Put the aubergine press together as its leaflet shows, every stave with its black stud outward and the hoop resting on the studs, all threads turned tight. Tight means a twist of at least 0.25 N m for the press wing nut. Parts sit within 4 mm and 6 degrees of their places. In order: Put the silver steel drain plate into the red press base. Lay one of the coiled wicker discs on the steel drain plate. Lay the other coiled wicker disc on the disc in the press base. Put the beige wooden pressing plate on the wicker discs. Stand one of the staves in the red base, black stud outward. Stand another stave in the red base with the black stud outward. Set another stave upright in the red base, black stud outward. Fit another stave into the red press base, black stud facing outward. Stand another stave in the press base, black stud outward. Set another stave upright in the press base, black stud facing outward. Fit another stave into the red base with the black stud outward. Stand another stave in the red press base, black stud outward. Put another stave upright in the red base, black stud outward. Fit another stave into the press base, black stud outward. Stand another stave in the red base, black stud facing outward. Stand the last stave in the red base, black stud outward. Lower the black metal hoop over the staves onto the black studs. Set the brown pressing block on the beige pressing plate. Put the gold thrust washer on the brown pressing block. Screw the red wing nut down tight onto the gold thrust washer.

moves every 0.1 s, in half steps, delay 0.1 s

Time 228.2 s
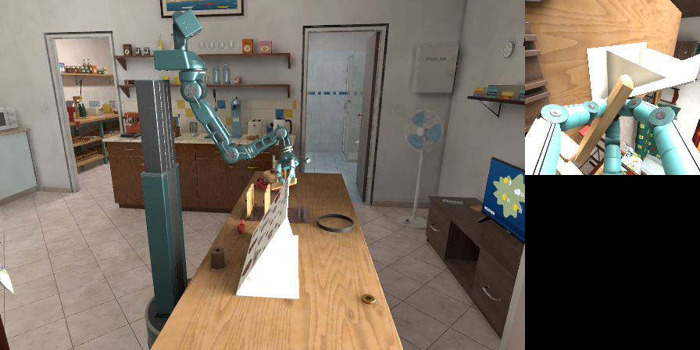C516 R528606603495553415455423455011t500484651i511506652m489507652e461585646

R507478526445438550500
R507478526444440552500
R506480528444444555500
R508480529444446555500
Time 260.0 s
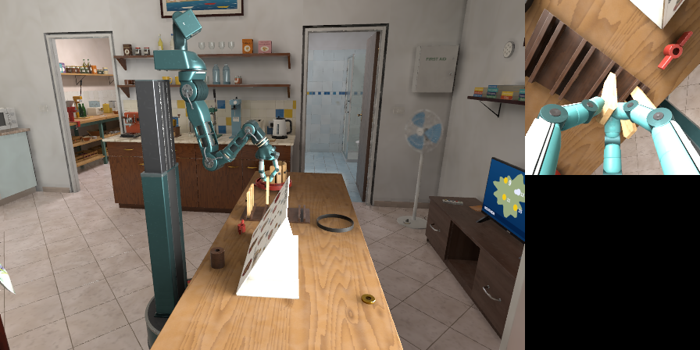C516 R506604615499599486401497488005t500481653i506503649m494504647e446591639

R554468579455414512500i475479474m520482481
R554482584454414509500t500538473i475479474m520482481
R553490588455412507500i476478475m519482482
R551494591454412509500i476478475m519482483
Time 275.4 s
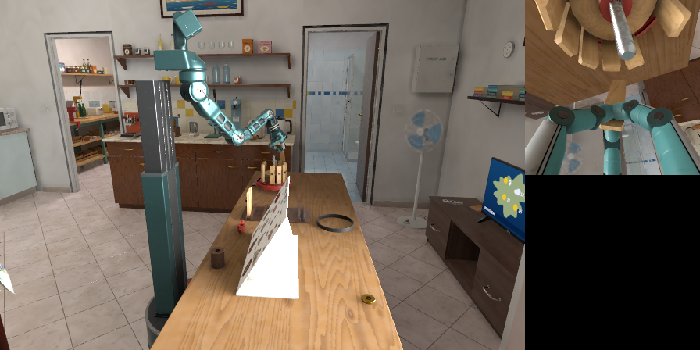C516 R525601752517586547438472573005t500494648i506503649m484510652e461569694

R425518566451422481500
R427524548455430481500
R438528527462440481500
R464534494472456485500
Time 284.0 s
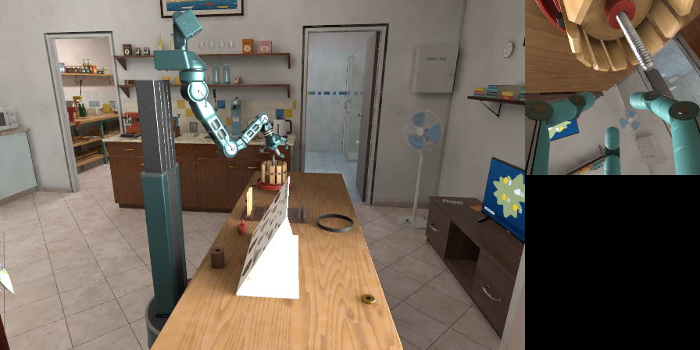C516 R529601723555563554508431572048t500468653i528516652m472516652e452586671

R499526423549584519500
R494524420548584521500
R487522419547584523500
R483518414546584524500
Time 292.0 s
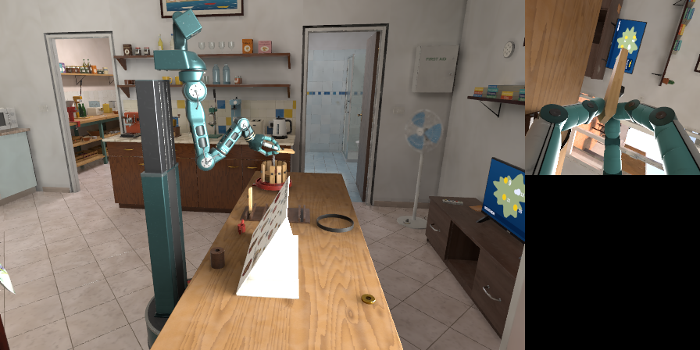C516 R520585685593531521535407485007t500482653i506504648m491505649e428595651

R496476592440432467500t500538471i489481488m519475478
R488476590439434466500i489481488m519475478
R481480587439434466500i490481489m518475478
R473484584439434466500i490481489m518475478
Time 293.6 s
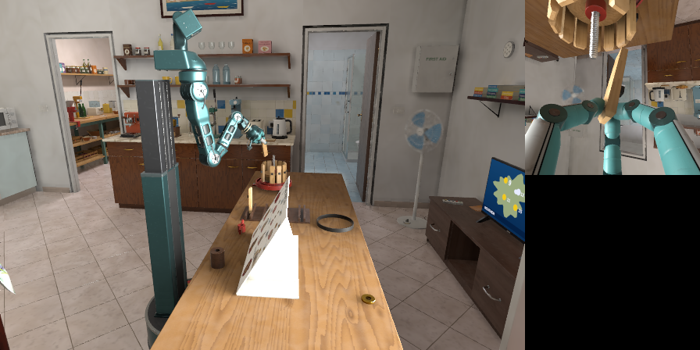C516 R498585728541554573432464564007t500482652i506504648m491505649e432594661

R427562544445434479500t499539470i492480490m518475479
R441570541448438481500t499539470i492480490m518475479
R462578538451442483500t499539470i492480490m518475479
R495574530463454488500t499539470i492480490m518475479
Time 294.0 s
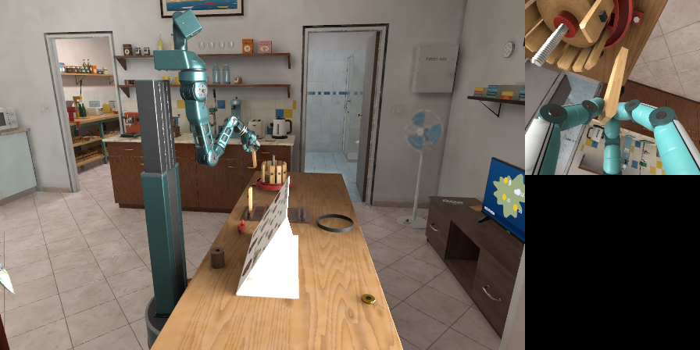C516 R483602738516580557404499528007t500482652i506504648m491505649e429594663

R530562516475470494500t499539470i492480490m518475479
R553544503486484496500t499539470i492480490m518475480
R561530493t499539470i492480490m518475480
R548516492t499539470i492480490m518475480
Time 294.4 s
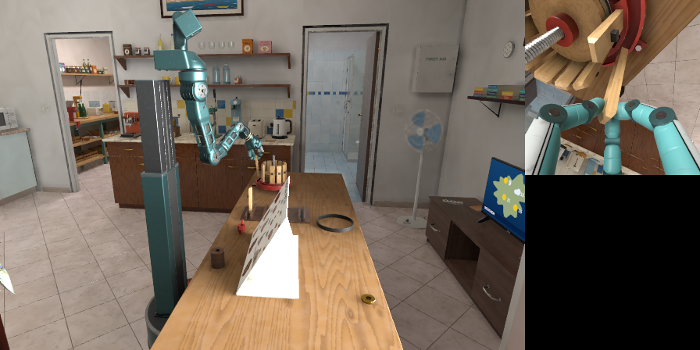C516 R490612740511587549401505513007t500482652i506504648m491505649e432593665

R522506495t499539470i492480490m518475479
Rt499539470i492480490m518475479
Rt499539470i492480490m518475480
Rt499539470i492480490m518475480
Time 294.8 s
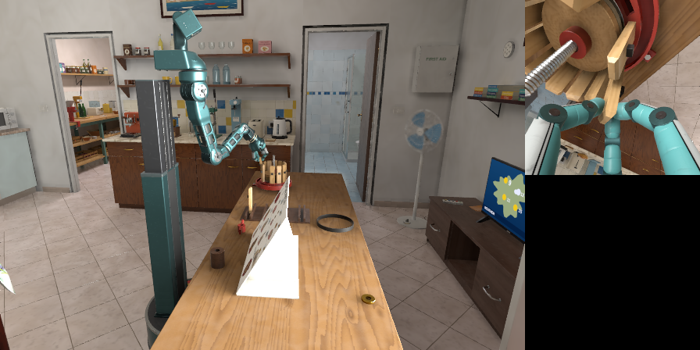C516 R494614739511587549401505513007t500482652i506504648m491505649e434592666

R506502502500504507500t499539470i492480490m518475480
R515504502498512518500t499539470i492480490m518475480
R518508502500514519500t499539470i492480490m518475480
R511514502t499539470i492480490m518475480
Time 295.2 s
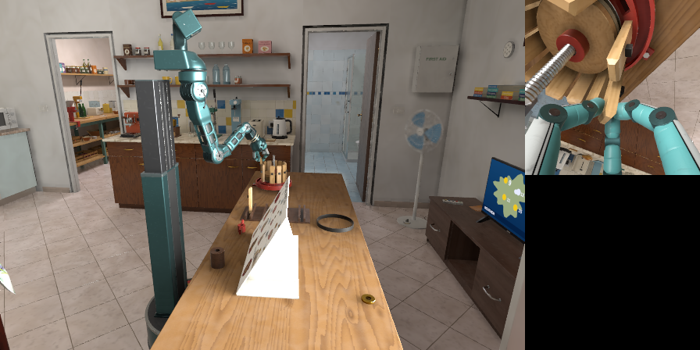C516 R497615739506587548402496520007t500482652i506504648m491505649e437591669

R502518501t499539470i492480490m518475480
R498522499t499539470i492480490m518475480
R498526499t499539470i492480490m518475480
R501526498t499539470i492480490m518475480
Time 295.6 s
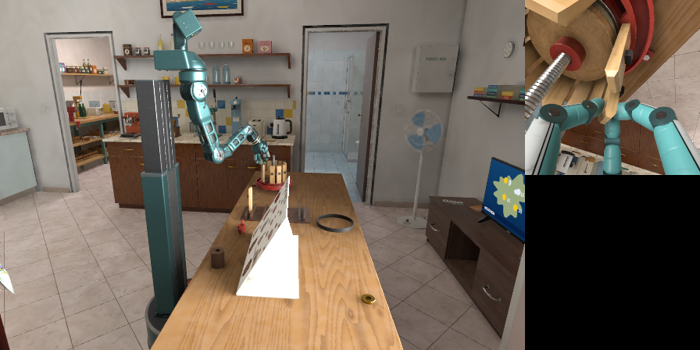C516 R497619740506587548402495520007t500482652i506504648m491505649e437591668

R502520501t499539470i492480490m518475480
R500510500499502502500t499539470i492480490m518475480
Rt499539470i492480490m518475480
R500498500500500500500t499539470i492480490m518475480
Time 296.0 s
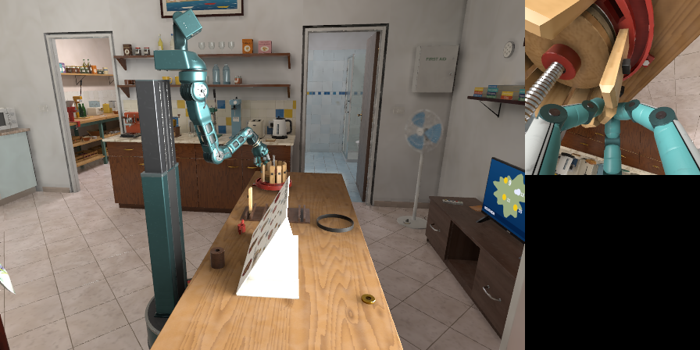C516 R497622740505588548402495521007t500482652i506504648m491505649e436591667

Rt499539470i492480490m518475480
Rt500522488i494492496m511488491
R500498500t500501500i499500500m501500500
Rt500499500i501500500m499500500
R500498500t500499500i502501500m498501500
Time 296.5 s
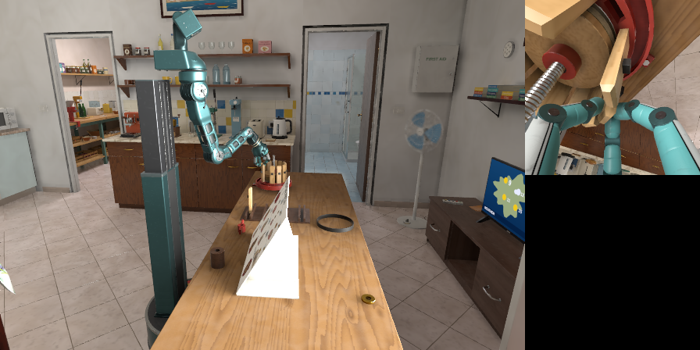C516 R497622740506588548402495521010t500479653i507504649m491505650e436591667

Rt500500499i502501500m498501500
Rt500499499i503502500m497502500
Rt500496499i510506502m492505501
Rt500495499i512507503m490506502
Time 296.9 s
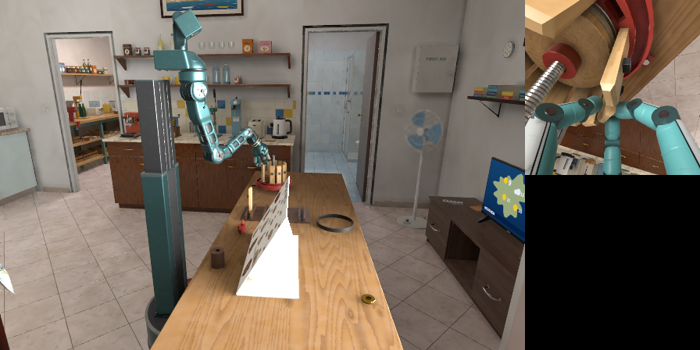C516 R497622740506588548402495521017t500477652i511506649m487507650e436591667

Rt500497500
Rt500501500i505503502m496502502
hold
R500492500t500495500i506504501m494503501
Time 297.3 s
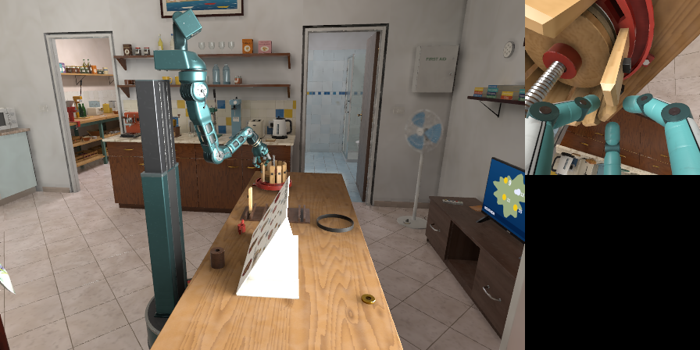C516 R497622740506588548402495521032t500475652i520512652m480512652e436591667

R500470500t500492500i508504500m493504500
R500448493i507504500
R500442474496506502500m496502500
R500452448491512504500
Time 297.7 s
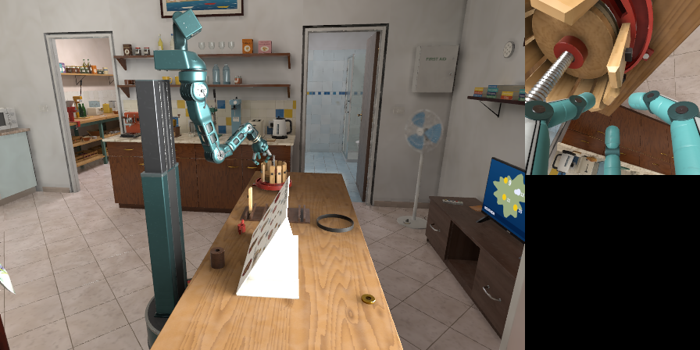C516 R497613737506588547403495522047t500468652i528516652m473516652e438591669

R497470415485520505500
R494488385481526507500
R495500369480530509500
R493508365480532509500
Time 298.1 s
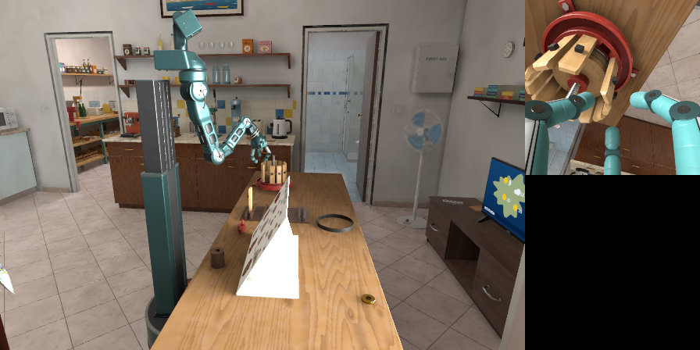C516 R496609715509593535408494540048t500468652i528516652m472516652e436592664

R492514363477534509500
R491516364477534509500
R491516364477532509500
R489516363476534508500
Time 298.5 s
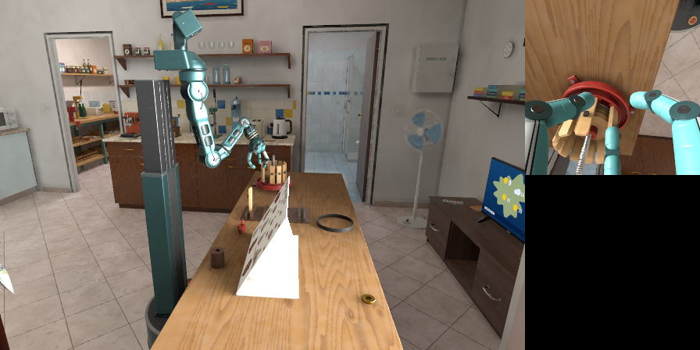C516 R494612689510597521420495559048t500468652i528516652m472516652e433594657

R488514362476534508500
R487514364476534508500
R485514363476536508500
R485512366476536508500
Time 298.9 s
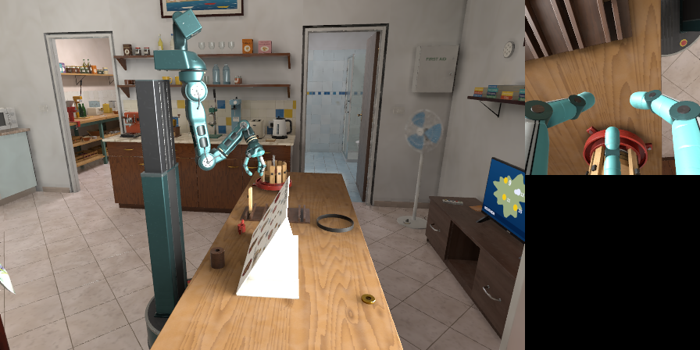C516 R491615656506600501439503580048t500468652i528516652m472516652e426595650

R485510370477534507500
R486510380477530507500
R486508402480524506500
R490504430485518505500
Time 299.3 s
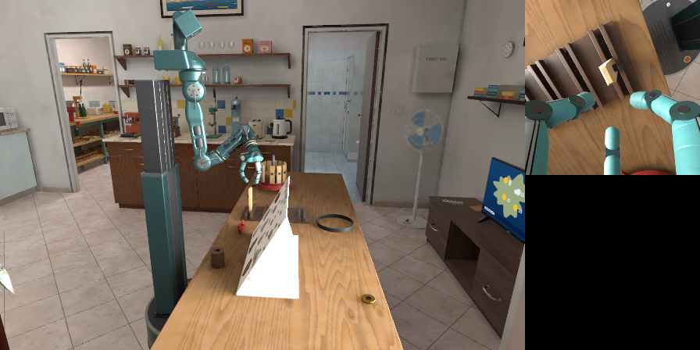C516 R488616631499599486458512590048t500468652i528516652m472516652e424595648

R495502464492510502500
hold
hold
R500518500m501500500
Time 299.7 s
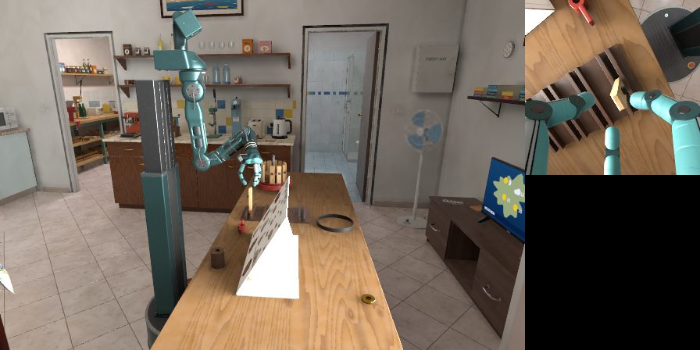C516 R487617627498599483462515591048t500468652i528516652m472516652e424595648

R501534498500498500500t500504500i496498500m504498500
R501542498
R500538500t500504500m504498500
R500524500t500504500i496498500m504498500
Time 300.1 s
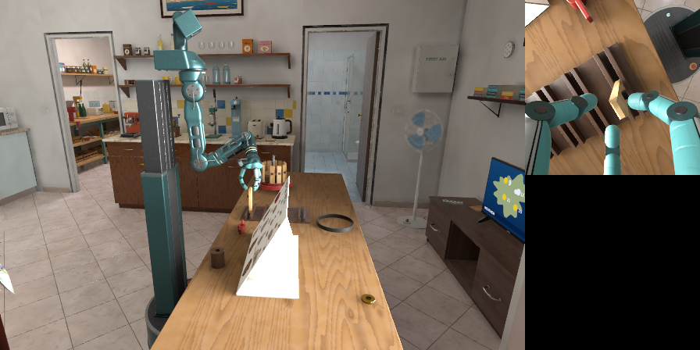C516 R487624626498598483461515591041t500471652i525514652m476514652e421595648

Rt500504500m504498500
Rt500504500i496498500m504498500
Rt500504500i496498500m504498500
Rt500504500i496498500m504498500
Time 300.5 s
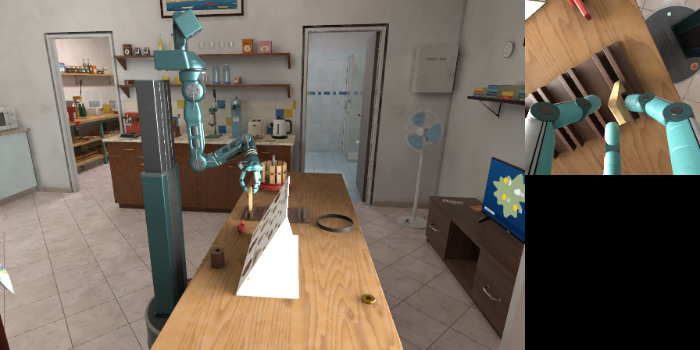C516 R487626626498598483461515591032t500476652i522512652m480512652e420595647

Rt500504500i496498500m504498500
Rt500504500i496498500m504498500
Rt500504500i496498500m504498500
Rt500504500i496498500m504498500
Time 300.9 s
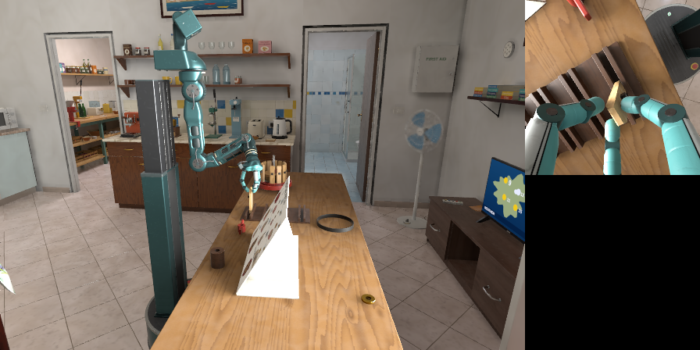C516 R487625626498598483461515591022t500481652i517510652m484509652e420595647

Rt500504500i496498500m504498500
Rt500504500i501500500m504497500
Rt500505497i491495495m508495495
R500496500t500517490i476486484m523487483
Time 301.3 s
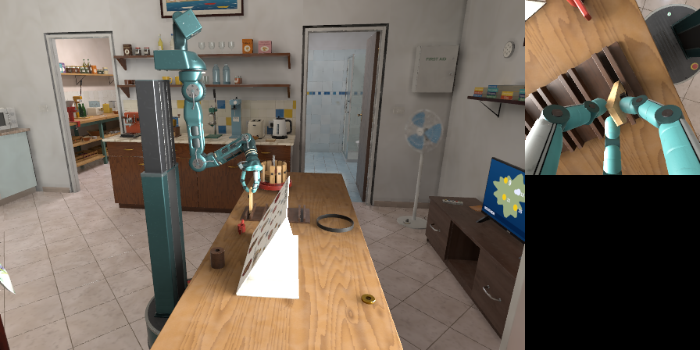C516 R487625626498598483461515591016t500485652i516510653m487507653e420595647

R500476500t500527481i463479469m533481469
R501454503t500526481i461477465m533481468
R503444514500496500500t500521485m530483472
R505444529501488503500i460477466
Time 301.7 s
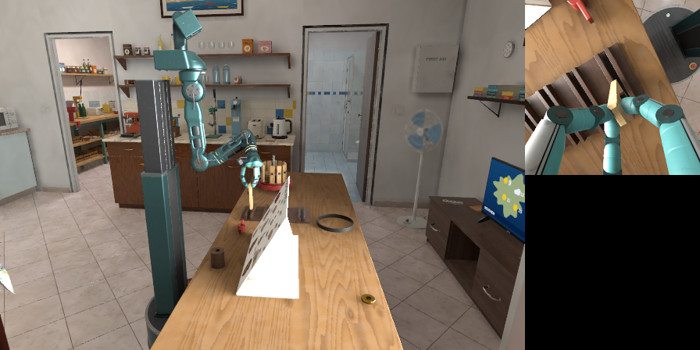C516 R487617628498598483460515590005t500494647i516509652m494503648e424595648

R510456559501478503500
R517472589501468503500
R518486613501458503500
R519492623500454504500
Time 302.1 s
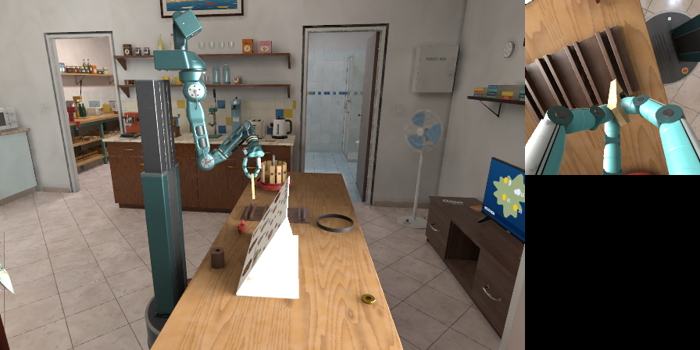C516 R490611645500598482441514579005t500494647i516509652m494503648e429595651

R518496629500454504500
R515498630501454503500
R515500630503456502500
R515500630503456502500
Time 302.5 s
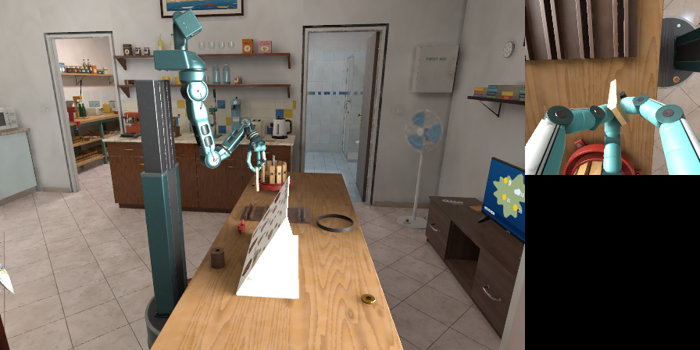C516 R494610672504598482418513555005t500494647i516509652m494503648e434593659

R513500629502456501500
R513500629500458500500
R515502630500460500500
R519504628502462501500
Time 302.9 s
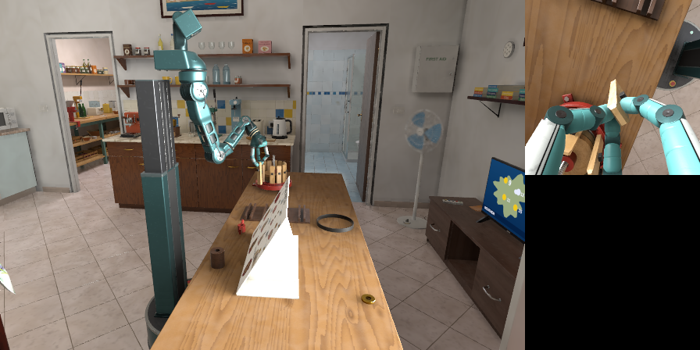C516 R496610696508598483406513531005t500494647i516509652m494503648e438591667

R526508613502470501500
R531514593502482501500
R535518569503492499500
R532516546503496499500
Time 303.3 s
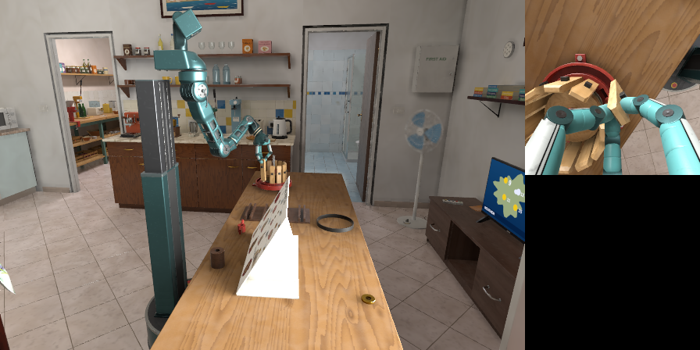C516 R503612720510598484402512512005t500494647i516509652m494503648e444584682

R520510524
hold
hold
hold
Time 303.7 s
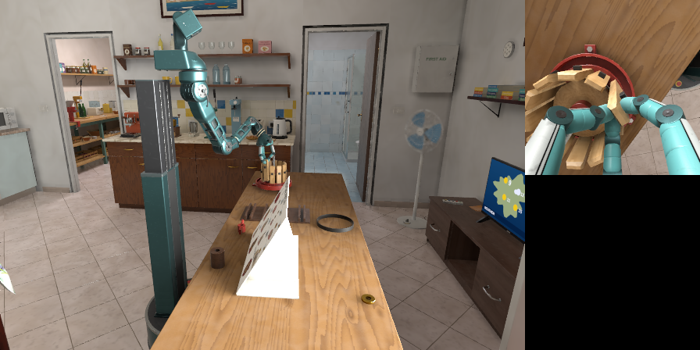C516 R505614723510598485401512512005t500494647i516509652m494503648e446583684

R506506502505506503500
R510512506507510507500
R508514505505506508500
R503516502502502504500
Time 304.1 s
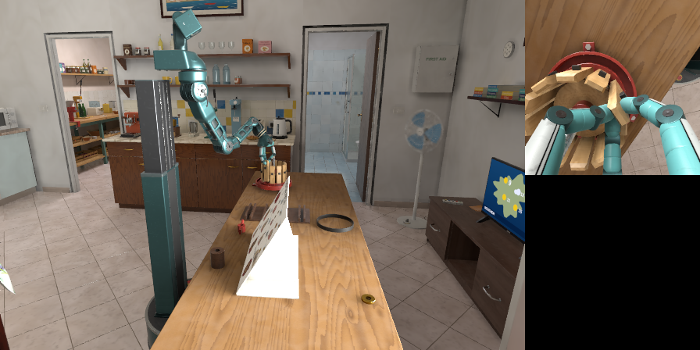C516 R507615724507599488402509516005t500494647i516509652m494503648e447582684

R500522500
R498526499
R500526500
R502522501
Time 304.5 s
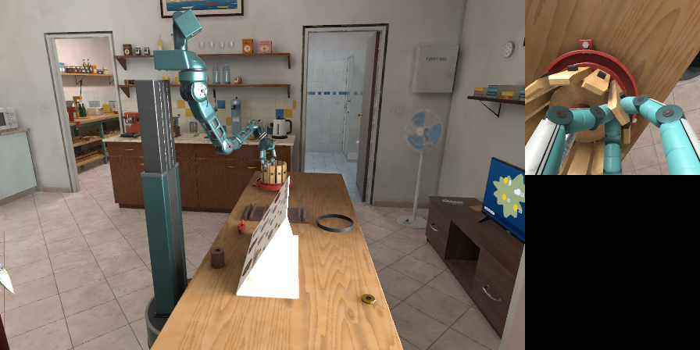C516 R507621724506599489402508517005t500494647i516509652m494503648e447583683

R502514501
hold
R498500499
hold
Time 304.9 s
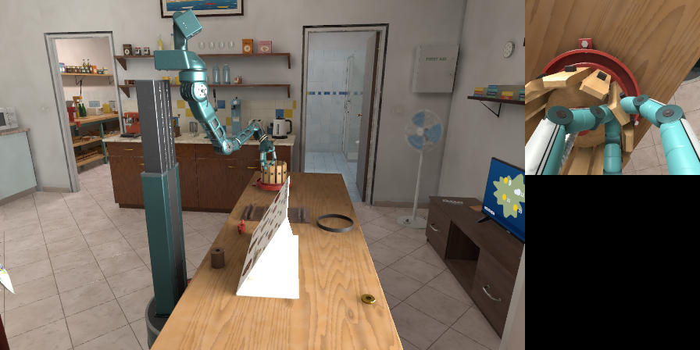C516 R507623724506599489402508517005t500494647i516509652m494503648e447583683

Rt500519486i461477466
Rt500511493i469482477m521488483
R502498501t500495502i488493493m502499498
Rt500483506i503502500m487508504
R500498500t500481505i505503500m484509504
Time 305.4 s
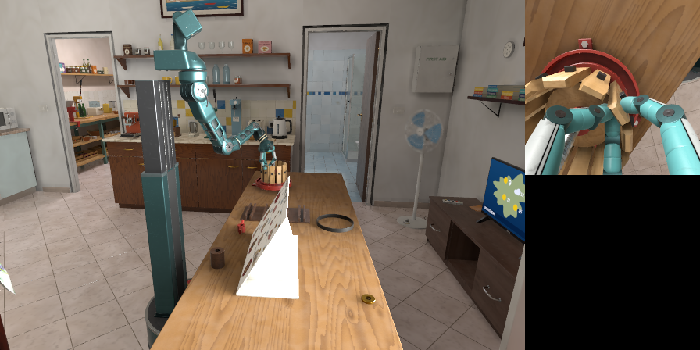C516 R507622724506599489402508517008t500491648i517510652m493504648e447583683

Rt500483504m483510504
Rt500493501m491505502
Rt500500501m498501500
Rt500503500m501499500
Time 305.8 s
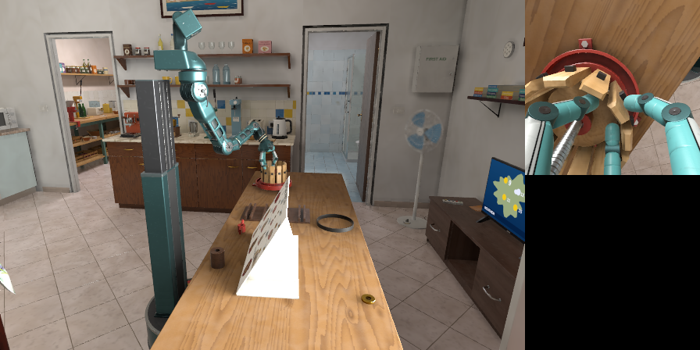C516 R507622724506599489402508517036t500473653i522512652m477513652e447583683

Ri499500500m502499500
hold
hold
hold
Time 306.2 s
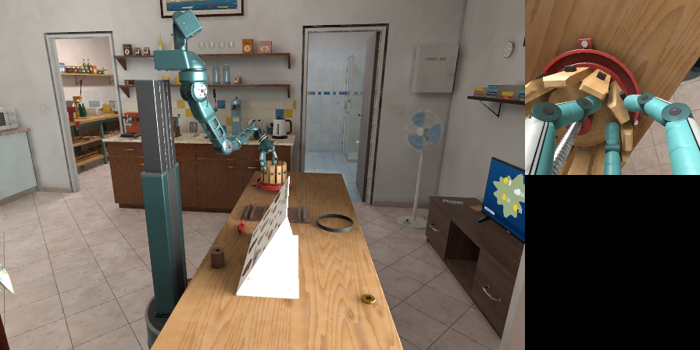C516 R507622724506599489402508517032t500476653i521512652m479512652e447583683

hold
hold
R500474500t500498500i502501500m498501500
R501448498
R505430496504506498500
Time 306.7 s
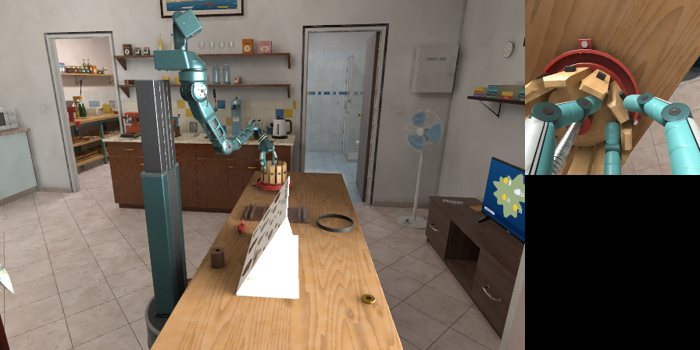C516 R507621724506599489402508517033t500475653i521512652m479512652e447583683

R511426490509516496500
R526426478520534494500
R541432465532554490500
R554450451542570486500
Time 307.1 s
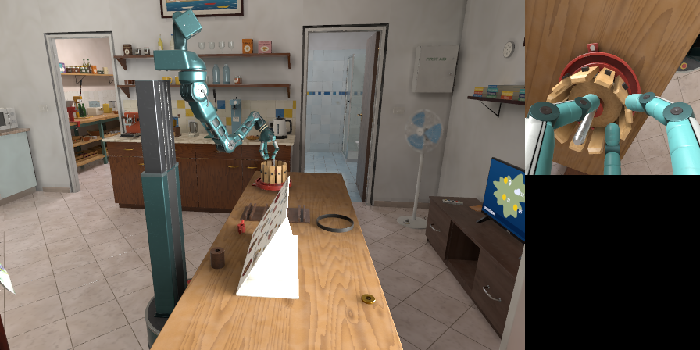C516 R511603721509600499407509535036t500474653i523513652m477513652e453580684

R561470444546578484500
R566488440547580485500
R566498440548582483500
R567504438547582482500
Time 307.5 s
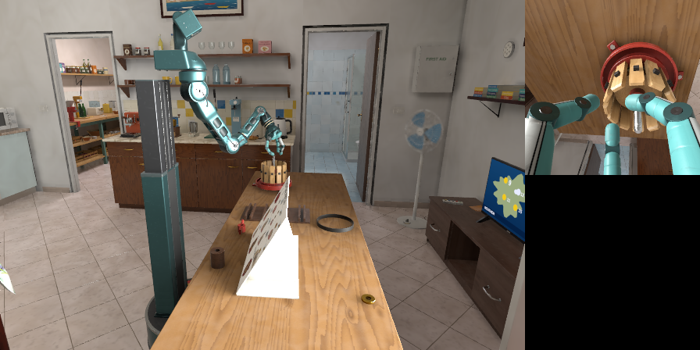C516 R522598712523595520435500576036t500474653i523513652m477513652e456581679

R567508438547582482500
R566512437547582482500
R566512437547582482500
R564510436547582482500
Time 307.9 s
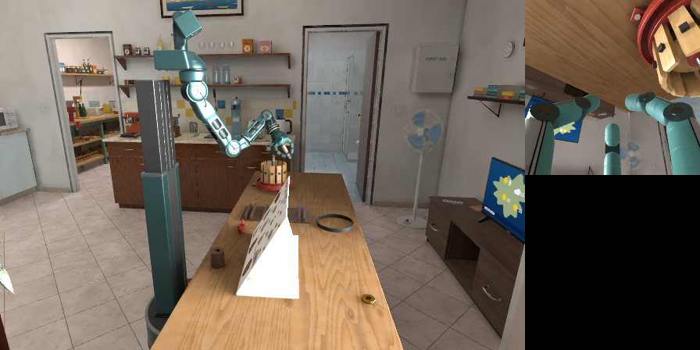C516 R539599697554579529495469595036t500474653i523513652m477513652e459583669

R560510434546584484500
R558508435546584484500
R556504434545586486500
R552498433545586488500
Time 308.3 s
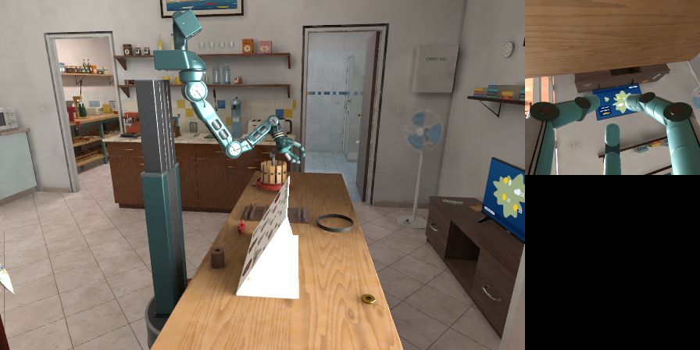C516 R553601682576563512541438567036t500474653i523513652m477513652e462582665

R549494434545586488500
R546490434544586490500
R543486432543586492500
R538484432545584493500
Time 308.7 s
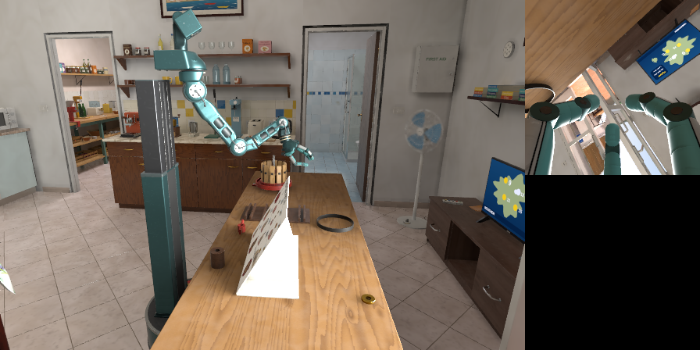C516 R563599668579558481561421509036t500474653i523513652m477513652e472576662

R535482432545584493500
R534478431544586494500
R532474430545586496500
R528474430545586496500
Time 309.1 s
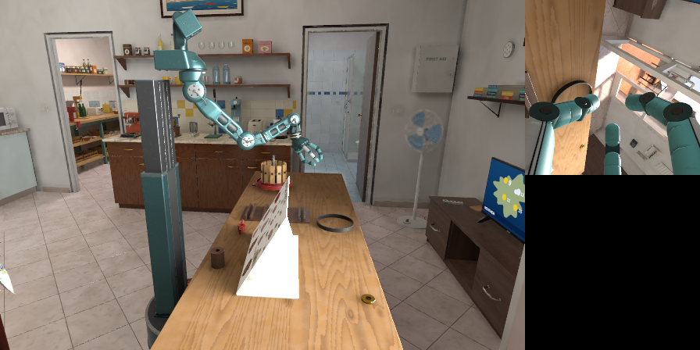C516 R569596654564564458547424456036t500474653i523513652m477513652e480569659

R524476435543580496500
R514484459527550498500
R503492483510518499500
hold
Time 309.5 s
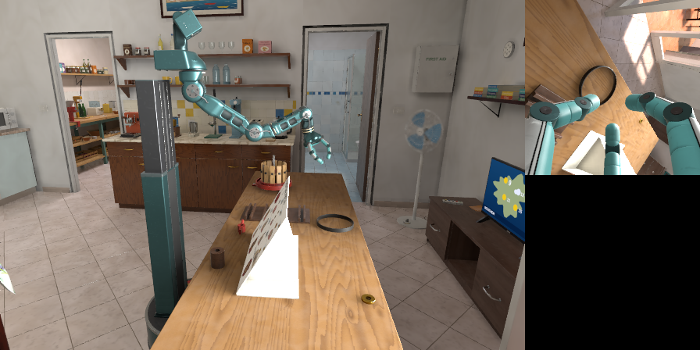C516 R574592641540577450511442420036t500474653i523513652m477513652e490558652

hold
hold
hold
R512490470518534497500
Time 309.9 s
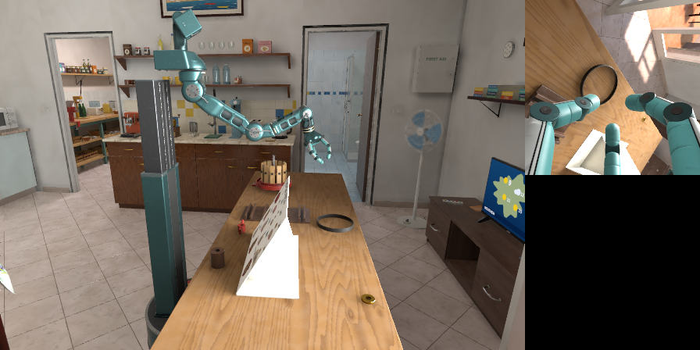C516 R574591641541576450511441420036t500474653i523513652m477513652e490559652

R520476442535570496500
R523468427545586496500
R520470427545584496500
R516470430544580494500
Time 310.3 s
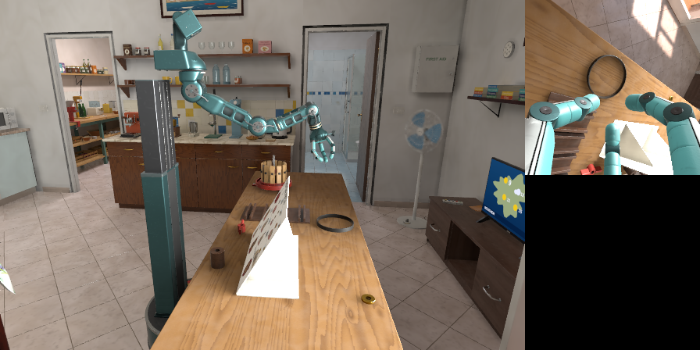C516 R576588632522586454475459412036t500474653i523513652m477513652e496549645

R513472438541574495500
R510476450534562495500
R506482464527548495500
R503492481514526497500
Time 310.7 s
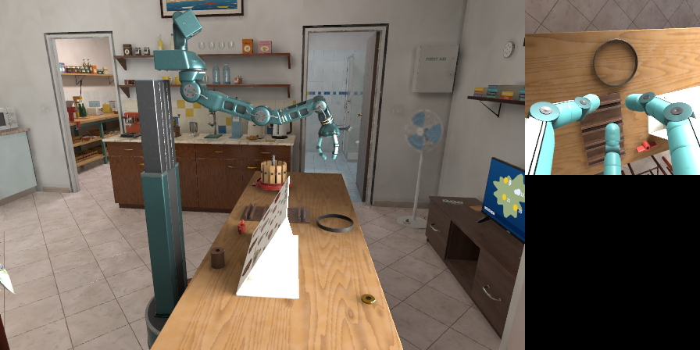C516 R579582618504597476427486433036t500474653i523513652m477513652e500535631

R502498494
hold
hold
hold
